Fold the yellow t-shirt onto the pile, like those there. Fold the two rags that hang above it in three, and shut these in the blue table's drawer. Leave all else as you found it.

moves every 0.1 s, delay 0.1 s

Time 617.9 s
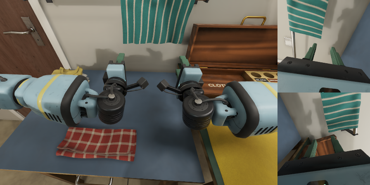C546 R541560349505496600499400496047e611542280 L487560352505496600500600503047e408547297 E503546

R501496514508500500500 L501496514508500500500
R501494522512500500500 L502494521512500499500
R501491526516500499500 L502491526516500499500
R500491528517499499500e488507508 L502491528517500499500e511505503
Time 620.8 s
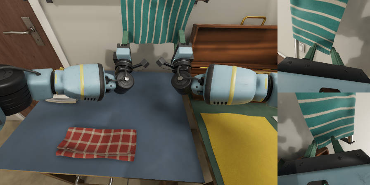C546 R544547380505459591498409459047e600544287 L490549383505458591502591542047e421549300 E503546

R501499500500500500497
L500500500500500500497
R500500500 L500500500500500500509
hold
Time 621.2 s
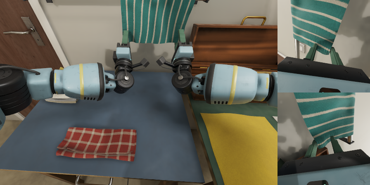C546 R544546380505459591498409459044e600544287 L490549383505458591502591542044e421549300 E503546

hold
hold
R500500500500500500503
hold
hold
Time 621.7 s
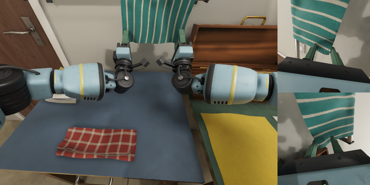C546 R544546380505459591498409459047e600544287 L489549383505458591502591542046e421549300 E503546

hold
hold
hold
hold
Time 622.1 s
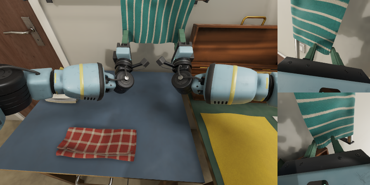C546 R544546380505459591498409459047e600544287 L490549383505458591502591542046e421549300 E503546

hold
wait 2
R500501500500500500491 L500501501500500500493
R500502501500500500484 L500502501500500500490
R500502501 L500502501500501500490
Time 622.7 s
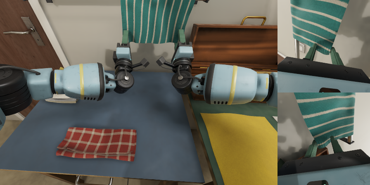C546 R544547381505459591498409459031e600545287 L490549383505458591502591542035e421549300 E503546

R500502501500500500492 L500502501500500500487
R500502501 L500502501
R500502501500500500493 L500502501500500500493
R500502501 L500501501
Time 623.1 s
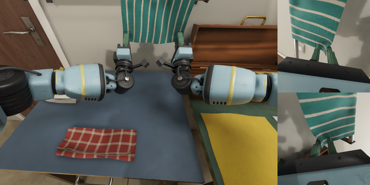C546 R544548381505459591498409459016e599545287 L490550383505458591502591541015e421550300 E503546

R500502501500500500493 L500502501500500500493
hold
R500502501500500500492 L500502500500500500495
L500502501
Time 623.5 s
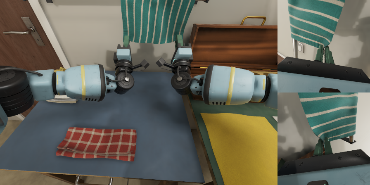C546 R545548381505459591498409459002e599546287 L490551384505458591502591541002e421550300 E503546

R500502501 L500502501
hold
hold
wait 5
R499498496499499500500 L500498497499500500500
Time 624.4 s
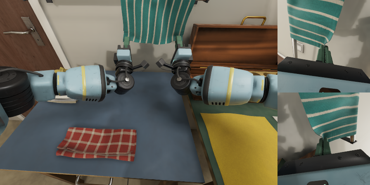C546 R545549382505459591498409459002e599546287 L490552384505459591502591541002e422550300 E503546

R499497491498499500500 L499497492498501500500
R500494486497499500500e512490494 L499494487497501500500
R500491482496499500500e512487494 L500492483496501500500
R499489479494498500500 L500489480495502500500e486485497
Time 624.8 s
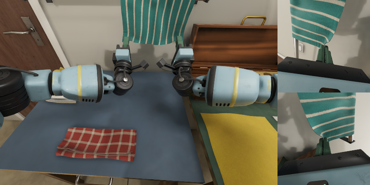C546 R544547377503462593499407462002e603542285 L490550380506462592503592538002e417548299 E503546

R499488477494498500500 L499488478494502501500
R499487477494498500500 L498486477493502501500
R499487478493497499500 L498486478493503501500
R499485479492495499500 L499484480492504501500
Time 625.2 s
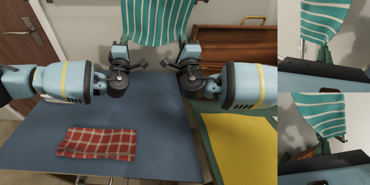C546 R544542367500471596500404471002e611537280 L489544370510471595503596529002e410542297 E503546

R500485479490494499500 L499483480490506501500
R499484480489494499500e517478483 L499482480490507502500e480477490
R498483481490494499500e514475483 L498481481490506502500e481475490
R499483482490494499500e514478482 L497481482490506502500e484478488
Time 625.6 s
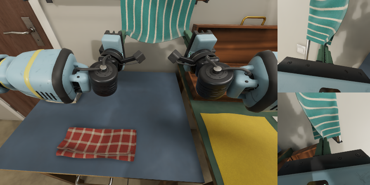C546 R543534357490487599500401487002e618527273 L488536360520487597502599513002e402532293 E503546

R500483481489494499500 L497481481490506502500e483479487
R499484480489494499500 L497482480490506502500e484478486
R498485479490494499500 L497484480490507502500
R499488478490494498500 L497486479490506502500
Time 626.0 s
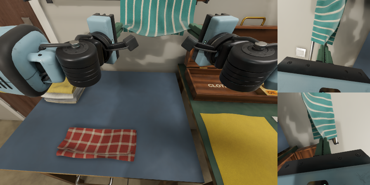C546 R543527349482502598499400501002e624519264 L487529352528501596499600499002e394523287 E503546

R499489478490495498500 L497487478490505503500
R499490477491495498500e509494485 L497489476491504503500
R497490476491496498500e508499489 L497489475492504503500
R497491475491496497500e506499491 L496490475492504504500
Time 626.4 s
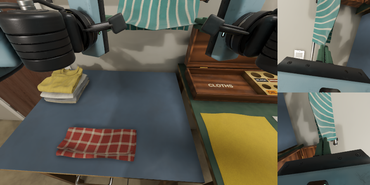C546 R542522339475516595495401515002e628516257 L485523342535515593494599486002e389516281 E503546

R496492474491496497500e505498492 L496490475491504504500
R496492473492496497500e504500494 L496491474491504503500e491492489
R496493473492496497500e502502498 L496492473491504503500e492498491
R495494473491496497500e501503501 L495493472491504504500e493501494
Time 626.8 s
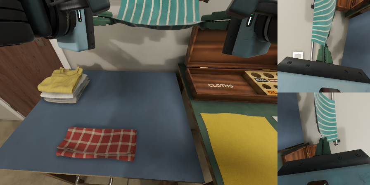C546 R540519327470529591490404527002e629516255 L483519330539529587488596474002e385512276 E503546

R495495473491496497500e499499500 L496494472492504504500e494500495
R495495475492497498500e499497500 L496495475493504503500e495497493
R496496477493497498500e498498502 L496496477493503503500e496498495
R497498482495498498500e498498502 L497498482495502502500e498501499
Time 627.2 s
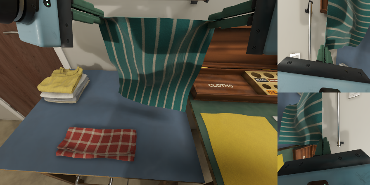C546 R538516315466541585484409538002e629515255 L481516318542541581481591464002e383511273 E503546

R498499489496498499500 L499499489497502501500e499502500
R498500495 L499500495498501501500e500502501
hold
hold
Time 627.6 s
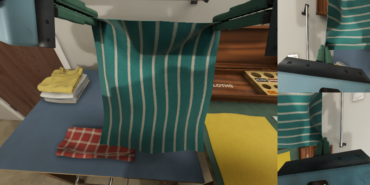C546 R537516311465545582482411542002e629514255 L480516314543545578478589460002e382512273 E503546

hold
hold
hold
hold
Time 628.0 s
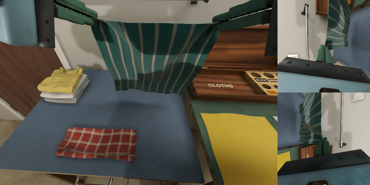C546 R537516311465545582482411542002e629514255 L480516314543545578478589460002e382512273 E503546

hold
hold
hold
hold
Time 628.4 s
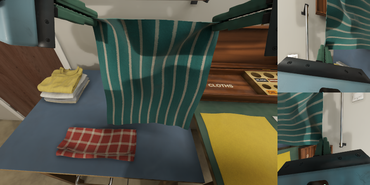C546 R537516311465545582482411542002e629514255 L480516314543545578478589460002e382512273 E503546

hold
hold
hold
hold
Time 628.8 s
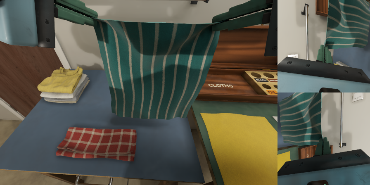C546 R537516311465545582482411542002e629514255 L481516314543545578478589460002e382512273 E503546

hold
hold
hold
hold
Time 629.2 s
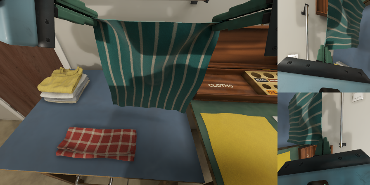C546 R537516311465545582482411542002e629514255 L481516314543545578478589460002e382512273 E503546

hold
hold
hold
hold
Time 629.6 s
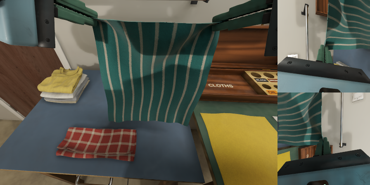C546 R537516311465545582482411542002e629514255 L480516314543545578478589460002e382512273 E503546

hold
hold
hold
hold
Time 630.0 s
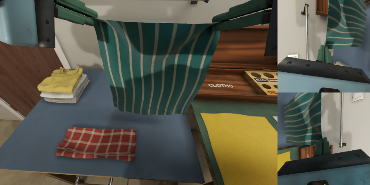C546 R537516311465545582482411542002e629514255 L480516314543545578478589460002e382512273 E503546

hold
hold
hold
hold
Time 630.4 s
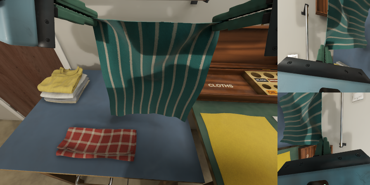C546 R537516311465545582482411542002e629514255 L480516314543545578478589460002e382512273 E503546

hold
hold
hold
hold
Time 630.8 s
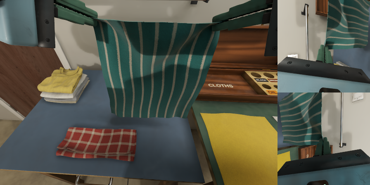C546 R537516311465545582482411542002e629514255 L480516314543545578478589460002e382512273 E503546

hold
hold
hold
hold
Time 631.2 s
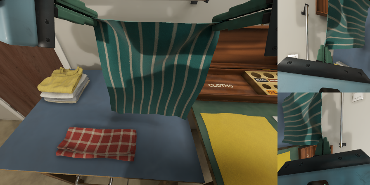C546 R537516311465545582482411542002e629514255 L480516314543545578478589460002e382512273 E503546

hold
hold
hold
hold
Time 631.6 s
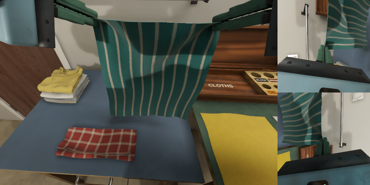C546 R537516311465545582482411542002e629514255 L480516314543545578478589460002e382512273 E503546

hold
hold
hold
hold
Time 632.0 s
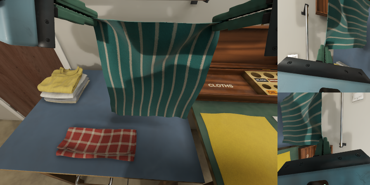C546 R537516311465545582482411542002e629514255 L480516314543545578478589460002e382512273 E503546

hold
hold
hold
hold
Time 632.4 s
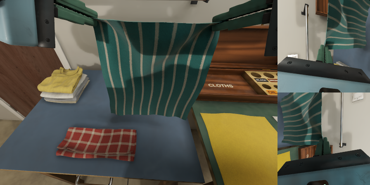C546 R537516311465545582482411542002e629514255 L480516314543545578478589460002e382512273 E503546

hold
hold
hold
hold
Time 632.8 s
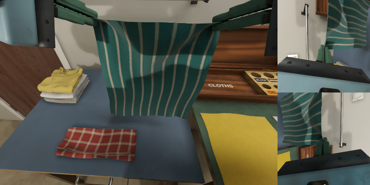C546 R537516311465545582482411542002e629514255 L480516314543545578478589460002e382512273 E503546

hold
hold
hold
hold
R499500504500501499500 L499500504500499500500
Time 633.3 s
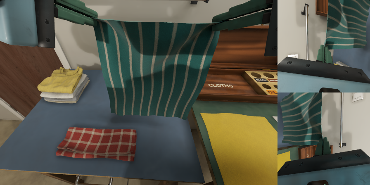C546 R537516311465545582482411542002e629514255 L480516314543545578478589460002e382512273 E503546

R497500509500502499500 L497500509499498500500
R495501515499503500500 L495500515499497500500
R494501519499505500500 L493501519499496500500
R493501523499506500500 L492502523499495500500
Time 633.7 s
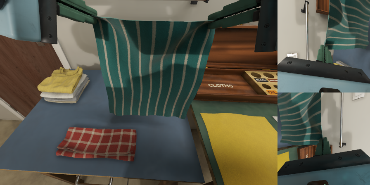C546 R536516316468546583483411543002e625513260 L479516319540546579480589459002e383513274 E503546

R492501526499506500500 L491502526499494501500
R492502527499506499500 L492501527499494501500
R492502526499506499500e482494514 L492502527499494500500e504500505
R492502526499506500500e483494513 L492502527500494500500e504500503
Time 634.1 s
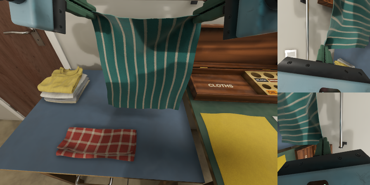C546 R532517327476548584487412546002e617511267 L475517330533548581482588455002e385514276 E503546

R493502526500506500500e483496513 L492502526500494500500
R494503526500506499500 L493503526499494501500
R494503526499506499500 L493503526499494501500
R494504526499506500500 L493503526499494500500
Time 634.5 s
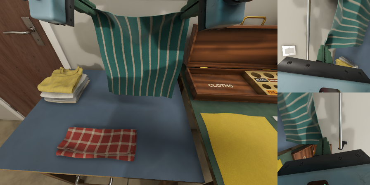C546 R529518339485549586490413548002e609509273 L472518342525549583486587453002e387515279 E503546

R494504526499505500500 L493503526499494500500
R495505526499505500500 L494505526499494500500
R495506526499506500500 L494507525499494500500
R495508525499506500500 L494508525499495500500
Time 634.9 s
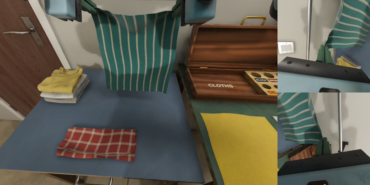C546 R526520352493551586495414551002e600510279 L469520355516551585491586450002e391516283 E503546

R495509525499505500500e482500509 L494509526499495500500
R496510525499505500500 L495511526498494500500e511499507
R497511525499506500500 L495511525498494500500e511500507
R497511522499505500500 L496510522499495500500
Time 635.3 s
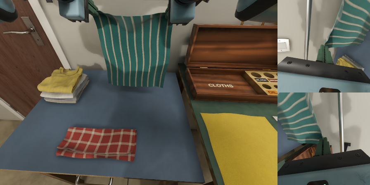C546 R525525363500553585500415553002e592511283 L467524367509553584495585447002e396517286 E503546

R497509519499504500500 L496510519499496500500
R498506514500503500500 L497507514500497500500
R499505510500502500500 L498505509500498501500
L500502504
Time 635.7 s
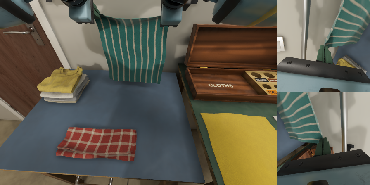C546 R524528370504554584502416554002e587513286 L465528373505554584497584446002e399518288 E503546

R500500501
L500500500
R500500500
hold
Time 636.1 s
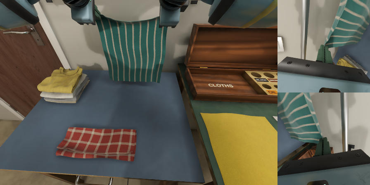C546 R524528370505554584502416554002e587513286 L466528374504554584497584446002e399518289 E503546

hold
hold
hold
hold
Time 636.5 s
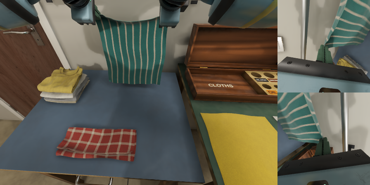C546 R524528370505554584502416554002e587513286 L466528374505554584497584446002e399518289 E503546

hold
hold
hold
hold
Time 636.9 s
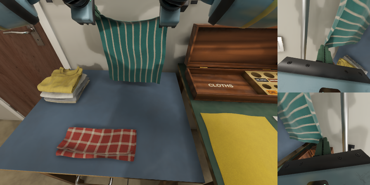C546 R524528370505554584502416554002e587513286 L466528374505554584497584446002e399518289 E503546

hold
hold
hold
hold
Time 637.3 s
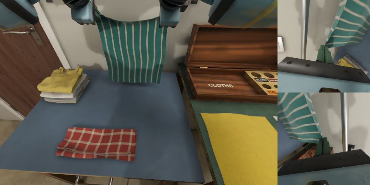C546 R524528370505554584502416554002e587513286 L466528374505554584497584446002e399518289 E503546

hold
hold
hold
hold
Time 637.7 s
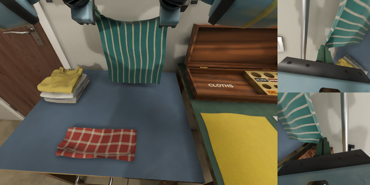C546 R524528370505554584502416554002e587513286 L466528374505554584497584446002e399518289 E503546

hold
hold
hold
hold
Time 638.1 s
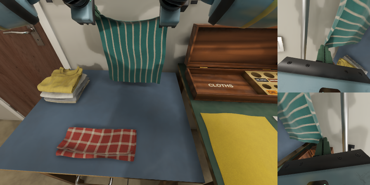C546 R524528370505554584502416554002e587513286 L466528374505554584497584446002e399518289 E503546

hold
hold
hold
hold
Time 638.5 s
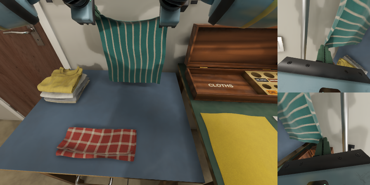C546 R524528370505554584502416554002e587513286 L466528374505554584497584446002e399518289 E503546

hold
R501504500499501500500 L500504500499499499500
R501509500498501500500 L500509500498499499500
R501514500497500501500 L500514500497500500500
R502516499497500501500 L500517499497500501500
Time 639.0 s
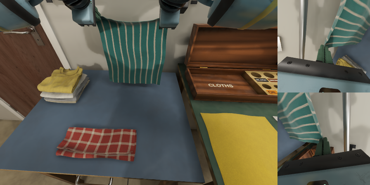C546 R524531370505555583503417555002e587514287 L466530374504555583498583445002e399520289 E503546

R502518495496500501500 L500518495496500500500
R501518490494500500500 L500518490494500500500
R499517484493500500500 L500518484493500500500
R499516480493500500500e505500498 L500517480493500500500e494499497
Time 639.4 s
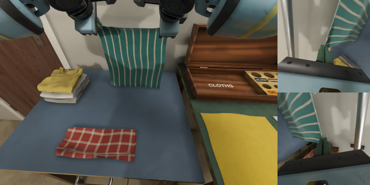C546 R525538367504561579503421561002e589517287 L466538370504561579498579439002e398522289 E503546

R499516479492500501500e505499498 L499516479492500500500
R499516479491500501500 L499515479492500501500
R499517480491500500500 L499516480491500501500
R499516480491500500500 L500516481491500500500
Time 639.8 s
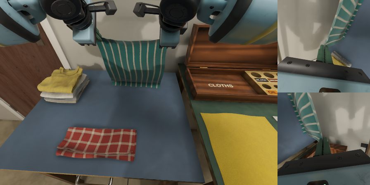C546 R524546358504570571504429570002e591518286 L465546361503570571497571430002e395522288 E503546

R499516480491500500500 L499516481491500500500
R499516481492500500500 L499516480492500500500
R499517481492500501500 L499517481492500500500
R499517481492501501500 L500518482493500501500
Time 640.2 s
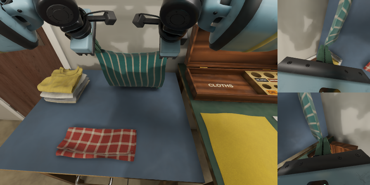C546 R523553350503579562504438579002e592520287 L465553353503578562497562422002e393524287 E503546

R499517482493500500500 L500518482493500501500
R499517482493500500500 L499517482493500500500
R500518482493500500500 L499517482493500500500e496503498
R499518482493500500500e503504500 L499518482493500500500e497501498
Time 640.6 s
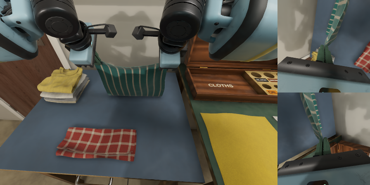C546 R523561341503585553505447585002e594523287 L464561345503585553496553416002e392526286 E503546

R499518482493500501500e502503500 L500518482492500500500
R499518482493500501500 L500518483492500500500
R499518483493500500500 L499518483493500501500
R499518483493500500500 L499518483493500501500
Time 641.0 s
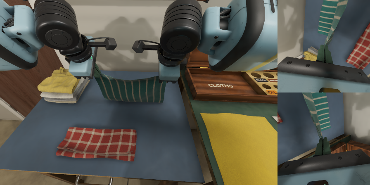C546 R522569334502590544505456590002e595526287 L464569337503590543496543410002e391528286 E503546

R499518483493500500500 L499518483493500500500
R500518483493500500500 L499519483493500500500
R500518483493500501500 L499518483493500500500
R499518483493500501500 L500518483493501500500
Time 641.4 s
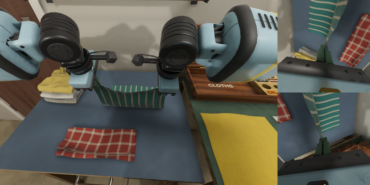C546 R522577326502594534505466594002e596530288 L464577329502594534496534406002e389532286 E503546

R499518483493500500500 L500518483494501500500
R499518483493500500500 L499519483494500501500
R499519483493500500500 L499519484493500501500
R499519484493500500500 L500518484493500500500
